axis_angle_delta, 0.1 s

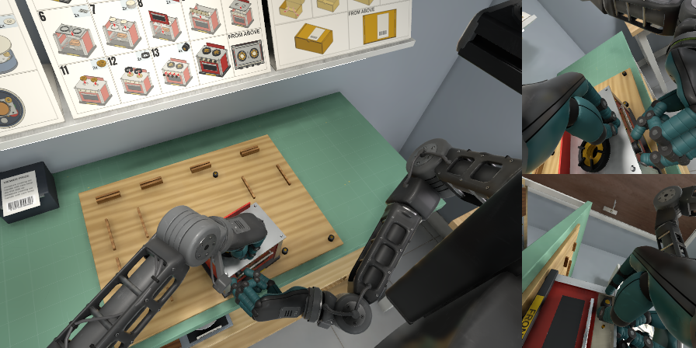R 319 62 107, 97 16 -18, -12 97 21, 12, tips 15 28 124, 15 66 126, 6 43 74, -10 40 65. L 350 32 141, 1 -5 -100, -11 99 -5, 0, tips 15 -41 123, 23 -48 125, 6 -49 124, -10 -42 58. Base. Camera 113 222 798, 48 -39 -79, -55 -83 9

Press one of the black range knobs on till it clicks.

right position: 0.2 0.0 0.0; rotation: -0.98 -0.18 0.08 0.1; gripper: 1.2; thumb: 0.0 0.0 0.0; index: 0.0 0.0 0.0; middle: 0.0 0.0 0.0; ring: 0.0 0.0 -0.1
left position: -0.1 -0.1 -1.4; rotation: -0.63 0.78 0.07 0.2; thumb: 0.0 -0.7 -0.2; index: -0.1 0.1 -0.1; middle: 0.0 0.2 -0.1; ring: 0.0 0.0 0.0
base: 0.0 0.0 0.0
